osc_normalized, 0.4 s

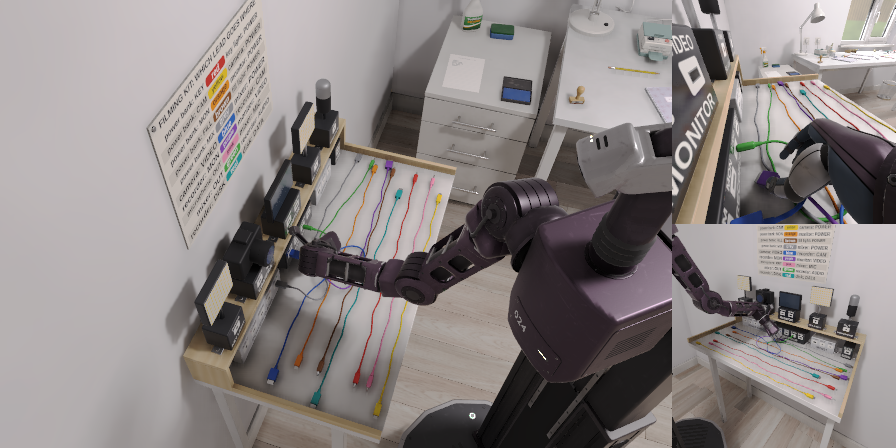R 275 -577 824, 21 -58 -79, -96 -26 -7, 15, tips 13 20 104, 13 59 105, 5 37 62, -8 34 55, -18 33 50. Base. Camera 555 289 2048, -22 -58 -78, -93 36 0

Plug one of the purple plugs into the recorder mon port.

[0.048, -0.026, -0.086, -0.005, 0.023, -0.045, 0.61, 0.000, 0.000, 0.000, 0.000, 0.000, 0.000, 0.000, 0.000, 0.000, 0.000, 0.000, 0.000, 0.000, 0.000, 0.000, 0.000, 0.000, 0.000]
